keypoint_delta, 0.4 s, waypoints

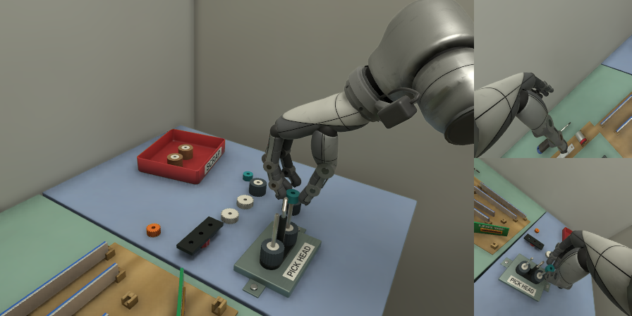R 92 267 410, -1 100 1, -85 -1 53, 14, tips 16 35 134, 25 65 135, 7 65 135, -11 59 131. L -327 119 156, 0 100 0, 74 0 -68, 104, tips 9 10 133, 25 -112 135, 6 -113 135, -11 -113 131. Base. Camera 1220, 3 48 88, 100 -5 0

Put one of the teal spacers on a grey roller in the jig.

R500519500496500502503500497t500502500i500498500m500499500 L500500500
